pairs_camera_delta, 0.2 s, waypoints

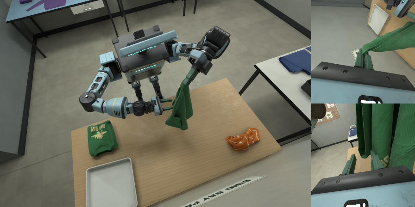R 100 2 903, 96 -13 23, 23 84 -48, 44. L 129 -87 599, -55 82 16, 61 26 75, 3. Base. Camera 1131, -7 -49 -87

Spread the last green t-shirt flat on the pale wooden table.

R: position x=+2 y=+0 z=+0 rotation rx=+0.2 ry=+1.7 rz=+3.0 | L: position x=-1 y=+0 z=-1 rotation rx=+0.1 ry=-0.1 rz=-0.1 grip=-3 | base forward=+0 left=+0 turn_left=+0.0
